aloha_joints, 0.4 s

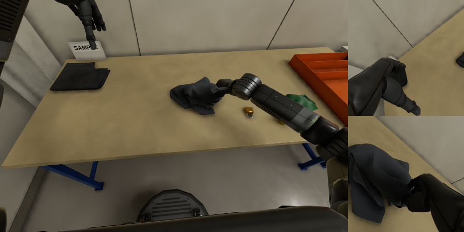R joints 47 51 -54 101 33 -61 47, 555 -271 71, 13 0 -99, 99 1 13, 0, tips 21 52 121, 20 69 124, 3 55 126, -13 57 121, -27 59 110. L joints 89 32 -49 91 56 -105 42, 554 186 380, 0 0 -100, -100 0 0, 96, tips 15 12 123, 21 -106 124, 4 -106 125, -13 -107 122, -28 -104 102. Torso joints 304. Base. Head -5 52. Camera 83 -7 585, 59 -5 -81, -9 -100 0
[1.552, 0.567, -0.847, 1.591, 0.984, -1.832, 0.732, 1.00, 0.015, 0.012, 0.123, 0.021, -0.106, 0.124, 0.004, -0.106, 0.125, -0.013, -0.107, 0.122, -0.028, -0.104, 0.102, 0.828, 0.893, -0.935, 1.768, 0.579, -1.067, 0.824, 0.00, 0.021, 0.052, 0.121, 0.020, 0.069, 0.124, 0.003, 0.055, 0.126, -0.013, 0.057, 0.121, -0.027, 0.059, 0.110, 0.304, 0.000, 0.000, 0.000, -0.086, 0.909]

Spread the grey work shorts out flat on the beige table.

[1.552, 0.567, -0.847, 1.591, 0.983, -1.832, 0.732, 1.00, 0.015, 0.012, 0.123, 0.021, -0.106, 0.124, 0.004, -0.106, 0.125, -0.013, -0.107, 0.122, -0.028, -0.104, 0.102, 0.941, 0.884, -0.893, 1.814, 0.675, -1.214, 0.783, 0.00, 0.020, 0.074, 0.107, 0.020, 0.056, 0.121, 0.005, 0.042, 0.120, -0.013, 0.057, 0.121, -0.027, 0.059, 0.110, 0.304, 0.000, 0.000, 0.000, -0.084, 0.907]
